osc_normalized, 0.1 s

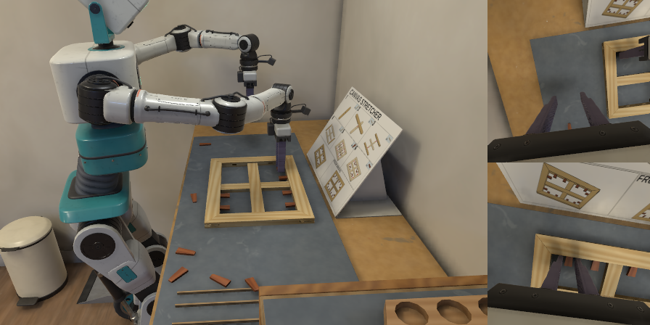R 574 -85 31, 0 0 -100, -22 -98 -1, 30. L 540 160 153, 0 0 -100, -23 -97 0, 58. Base. Camera 162 -1144 613, 23 86 -45, 96 -27 -3

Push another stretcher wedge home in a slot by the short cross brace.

[0.000, 0.000, 0.040, 0.000, 0.000, 0.000, 0.53, 0.000, 0.000, 0.000, 0.000, 0.000, 0.000, 0.09, 0.000, 0.000, 0.000]
